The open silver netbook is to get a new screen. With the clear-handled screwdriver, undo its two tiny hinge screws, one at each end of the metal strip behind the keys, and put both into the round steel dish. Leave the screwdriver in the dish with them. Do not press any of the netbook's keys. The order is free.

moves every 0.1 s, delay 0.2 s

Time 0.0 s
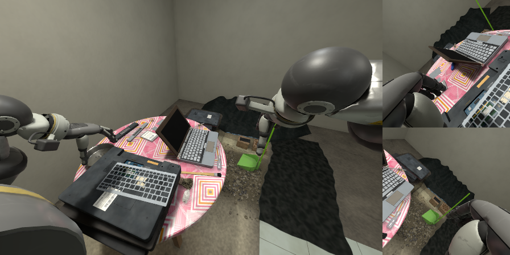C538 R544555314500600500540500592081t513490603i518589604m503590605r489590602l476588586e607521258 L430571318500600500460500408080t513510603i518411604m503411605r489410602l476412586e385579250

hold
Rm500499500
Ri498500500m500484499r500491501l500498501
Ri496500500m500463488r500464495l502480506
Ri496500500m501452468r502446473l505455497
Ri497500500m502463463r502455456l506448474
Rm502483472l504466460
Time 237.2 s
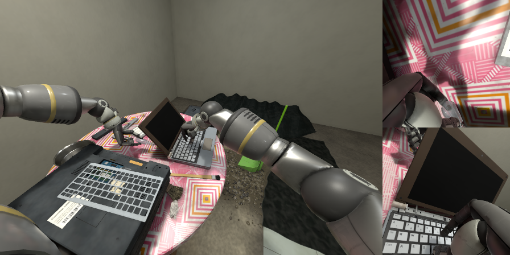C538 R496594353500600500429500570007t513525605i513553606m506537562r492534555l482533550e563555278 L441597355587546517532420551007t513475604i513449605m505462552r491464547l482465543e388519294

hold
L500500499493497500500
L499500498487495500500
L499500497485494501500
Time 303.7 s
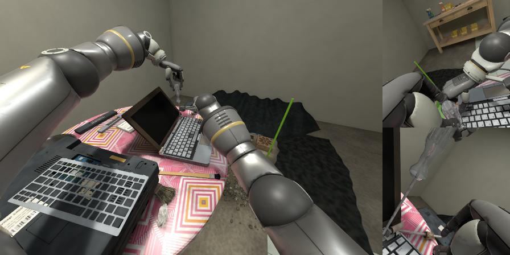C538 R503578388487590541503459591007t513525605i513553606m506537562r492534555l482533550e539559277 L484547383513595472402508484007t513475604i513449605m505462552r491464547l482465543e437517320

L499502501501500500500
L500503500501499500500
L499503500500492500500
L499503501500484500500
L498503500499481499500t501483495
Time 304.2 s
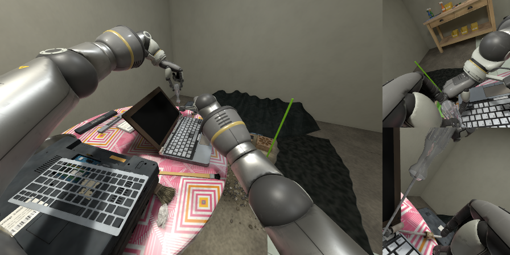C538 R503577388487590541503459591007t513525605i513553606m506537562r492534555l482533550e538559277 L484547384513595473402509482007t513475604i513449605m505462552r491464547l482465543e433517319

L499503500499480499500
L499504500500480499500
L499504500500480499500
L499504500499480499500
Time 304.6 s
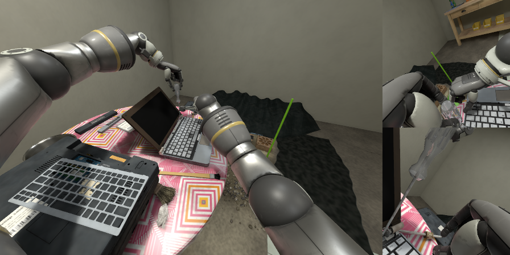C538 R503578388487590541503459591007t513525605i513553606m506537562r492534555l482533550e538559277 L484547384521595477411509456007t512476604i513449605m505462552r491464547l482465543e419516315

L499504500499480499500
L499504500499480499500
L499505499499481499500t504482495
L499505499500481500500
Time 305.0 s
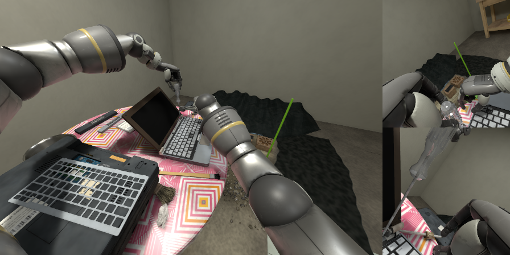C538 R503578388487590541503459591007t513525605i513553606m506537562r492534555l482533550e539559277 L484547384528594484428510431007t511476604i513449605m505462552r491464547l482465543e411514311

L500504500500480500500
L500504500499480499500
L500505499499480499500t506482494
L499505499499480499500
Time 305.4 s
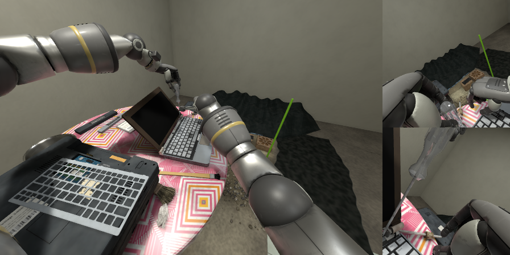C538 R503578388487590541503459591007t513525605i513553606m506537562r492534555l482533550e539559277 L483547384533594492451510414007t510476604i513449605m505462552r491464547l482465543e406510307

L499505499499480499500
L500505499499480499500
L500504499500480499500
L500504500500480499500t508482495
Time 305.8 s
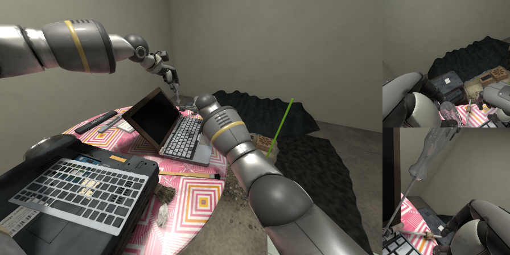C538 R503578388487590541503459591007t513525605i513553606m506537562r492534555l482533550e539559277 L483547383535594501478510403007t510476604i513449605m505462552r491464547l482465543e406505305

L500505500499480499500
L501505499499480500500
L500505499499480500500
L500505499499480499500
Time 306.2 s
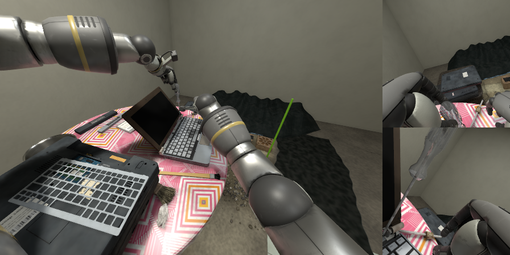C538 R503577388487590541503459591007t513525605i513553606m506537562r492534555l482533550e539559277 L483547383535593511507509401007t510476604i513449605m505462552r491464547l482465543e408502306

L500505500499479499500
L501505500499479499500t509482494i502516494
L501505499500480500500
L500505499500480500500
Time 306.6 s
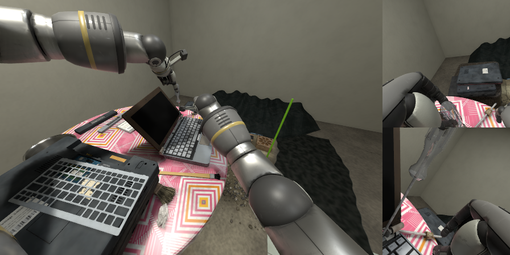C538 R503577388487590541503459591007t513525605i513553606m506537562r492534555l482533550e539559277 L483547383532593520536508407007t510476604i513449605m505462552r491464547l482465543e414498308

L501505500499480499500
L501505500499480499500
L501505500499480500500
L501505499499480500500
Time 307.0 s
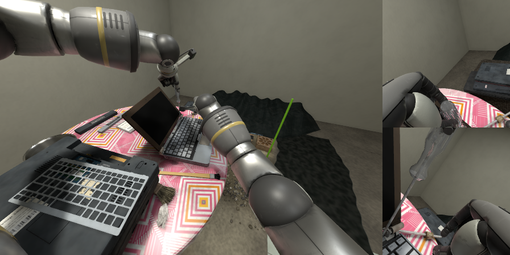C538 R503577388487590541503459591007t513525605i513553606m506537562r492534555l482533550e539559277 L483547383526592528562507422007t511475604i513449605m505462552r491464547l482465543e421496310

L501505499499479499500t510482494
L501505500499479499500
L501504500499480499500
L501505500499480499500
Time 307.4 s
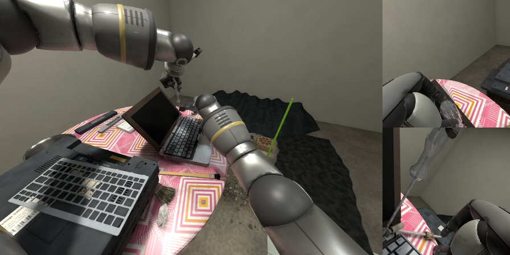C538 R503577388487590541503459591007t513525605i513553606m506537562r492534555l482533550e539559277 L483548383517592534582505443007t512475604i513449605m505462552r491464547l482465543e431494313

L501505500499480499500
L502504500499480500500
L501504500499481500500
L501504500499488499500
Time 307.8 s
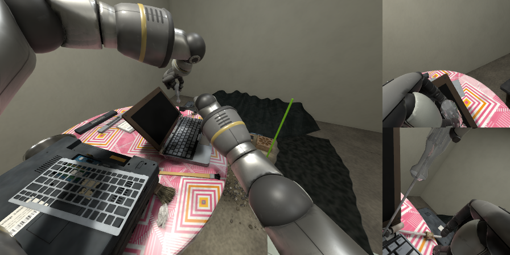C538 R503577388487590541503459591007t513525605i513553606m506537562r492534555l482533550e539559277 L483548383508593537595504469007t513475604i513449605m505462552r491464547l482465543e440495315

hold
hold
hold
Le497513504
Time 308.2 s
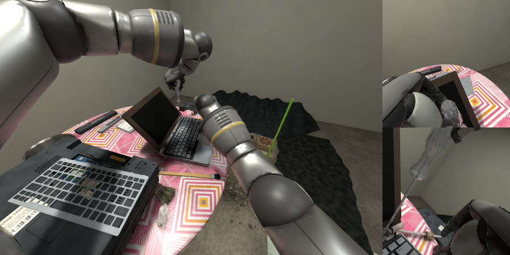C538 R503577388487590541503459591007t513525605i513553606m506537562r492534555l482533550e539559277 L483548383504593537598503483007t513475604i513449605m505462552r491464547l482465543e442499317

hold
hold
hold
hold
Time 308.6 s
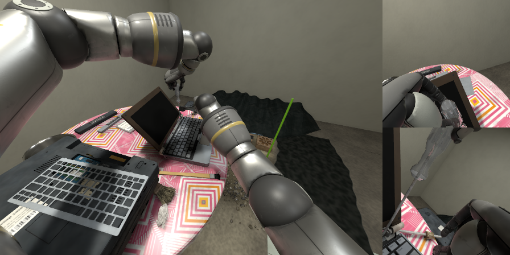C538 R503577388487590541503459591007t513525605i513553606m506537562r492534555l482533550e539559277 L483547383504593537598503483007t513475604i513449605m505462552r491464547l482465543e441501317

hold
Lt506482494
hold
hold
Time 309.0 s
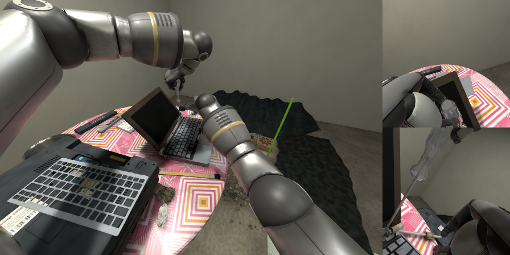C538 R503577388487590541503459591007t513525605i513553606m506537562r492534555l482533550e539559277 L483547383504593537598503483007t513475604i513449605m505462552r491464547l482465543e441501317

hold
hold
L500503500
L500503501500505500500
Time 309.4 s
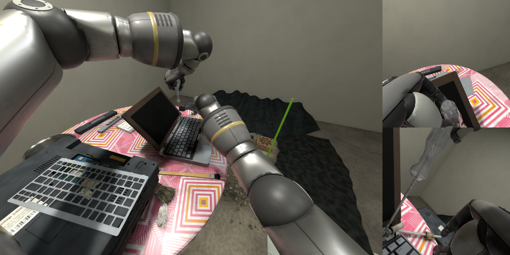C538 R503577388487590541503459591007t513525605i513553606m506537562r492534555l482533550e539559277 L483547383504593537598503483007t513475604i513449605m505462552r491464547l482465543e441501317

L499502501500513501500
L498502501500518501500
L499502501500519501500
L499502501500519501500
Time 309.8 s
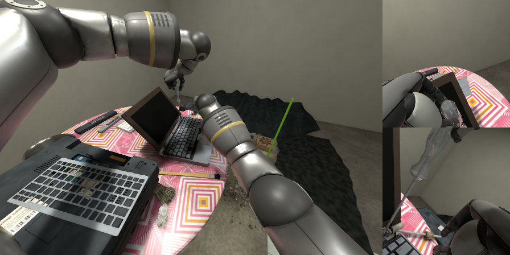C538 R503577388487590541503459591007t513525605i513553606m506537562r492534555l482533550e539559277 L483547383508593537595504470007t513475604i513449605m505462552r491464547l482465543e435500316

L499502500500519500500
L499502500501519500500
L500502501501519501500
L500502501500519501500
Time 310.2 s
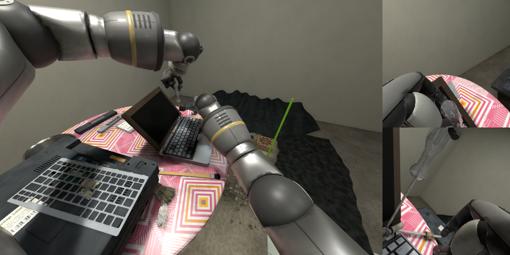C538 R503577388487590541503459591007t513525605i513553606m506537562r492534555l482533550e539559277 L483547383517593533582505444007t513475604i513449605m505462552r491464547l482465543e426500314

L499502501500519500500
L499502501500519500500
L500501501500520501500
L500501501501520501500
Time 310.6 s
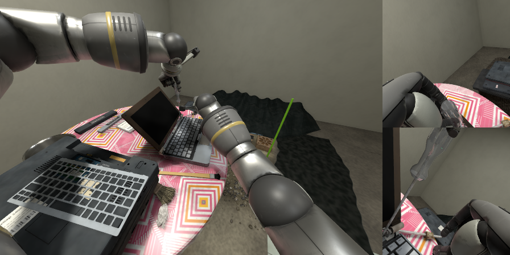C538 R503577388487590541503459591007t513525605i513553606m506537562r492534555l482533550e539559277 L483547383525593528563507422007t513475604i513449605m505462552r491464547l482465543e418502311

L499502501501519500500
L500501501500519500500t500483495
L501501501500519501500
L500501501500519501500
